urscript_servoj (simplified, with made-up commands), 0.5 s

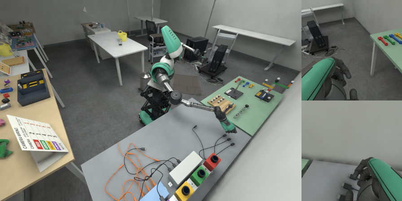R joints 79 47 -65 55 60 -46 63, 745 -412 895, 33 36 -87, 74 -68 0, 17, tips 17 24 106, 17 70 108, 6 44 74, -10 40 66, -22 39 60. L joints 60 117 -55 131 -121 55 -69, 440 470 991, 44 -20 -88, -42 -91 -1, 14, tips 17 -27 107, 17 -68 108, 6 -43 74, -10 -40 66, -21 -39 59. Torso joints 214. Base. Camera 362 -1226 1748, -27 69 -68, 92 39 2
right: servoj([1.3833, 0.8267, -1.1385, 0.9520, 1.0447, -0.7996, 1.0918])
right: rq_move(209)
right: set_thumb([0.017, 0.024, 0.106])
right: set_index([0.017, 0.070, 0.108])
right: set_middle([0.006, 0.044, 0.074])
right: set_ring([-0.010, 0.040, 0.066])
right: set_little([-0.022, 0.039, 0.060])
left: servoj([1.0517, 2.0340, -0.9568, 2.2804, -2.1117, 0.9513, -1.2010])
left: rq_move(219)
left: set_thumb([0.017, -0.027, 0.107])
left: set_index([0.017, -0.068, 0.108])
left: set_middle([0.006, -0.043, 0.074])
left: set_ring([-0.010, -0.040, 0.066])
left: set_little([-0.021, -0.039, 0.059])
set_torso([0.214])
set_base([0.000, 0.000, 0.0000])

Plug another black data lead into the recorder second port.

right: servoj([1.3316, 0.8005, -1.1391, 0.9056, 1.0395, -0.7319, 1.0806])
right: set_thumb([0.017, 0.025, 0.107])
right: set_index([0.017, 0.070, 0.107])
right: set_middle([0.006, 0.044, 0.075])
right: set_little([-0.021, 0.039, 0.060])
left: servoj([1.0492, 2.0300, -0.9583, 2.2789, -2.1158, 0.9520, -1.1988])
set_base([0.000, 0.000, 0.0003])
